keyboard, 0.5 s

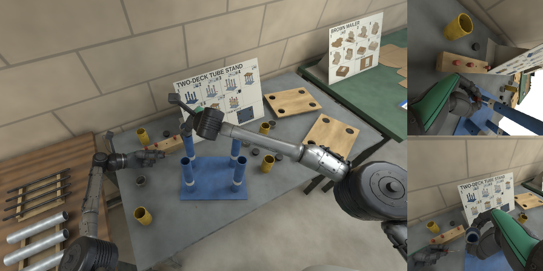R -76 499 423, -54 83 14, 36 8 93, 36, tips 15 19 124, 24 70 125, 6 71 125, -10 43 56, -22 42 51. L -202 669 422, 100 3 -1, 1 -76 -64, 5, tips 15 -36 124, 24 -55 126, 6 -56 125, -10 -42 56, -22 -42 51. Base. Camera 770, -3 79 61, 100 4 0

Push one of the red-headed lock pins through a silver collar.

R> x15 thumb -1 1 -1 L> d10 f11 w1 x5
